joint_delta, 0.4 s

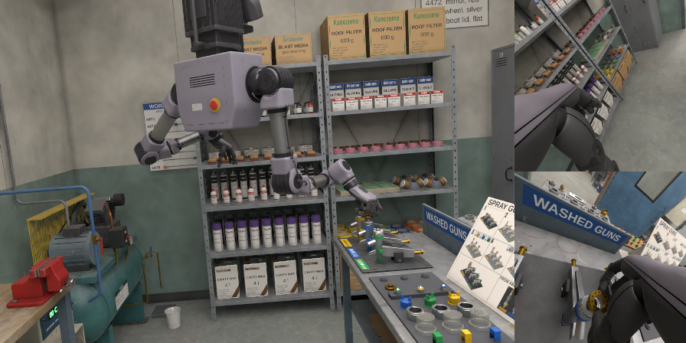R joints -2 1 90 -34 -83 84, 397 -376 148, -1 3 -100, 15 -99 -3, 16, tips 15 25 108, 23 67 109, 5 45 63, -12 43 55, -28 40 51. L joints -15 48 137 28 -76 34, 401 362 363, 0 0 -100, -100 0 0, 96, tips 15 12 123, 26 -105 124, 5 -106 125, -16 -106 122, -40 -102 103. Torso joints 734. Base. Camera -1149 -1055 583, 78 62 -13, 61 -79 -8

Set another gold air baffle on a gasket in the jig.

R499503495504506504485t501507498i499492497m500499501r500499501l500500500 L500500500500500500500 B500500500
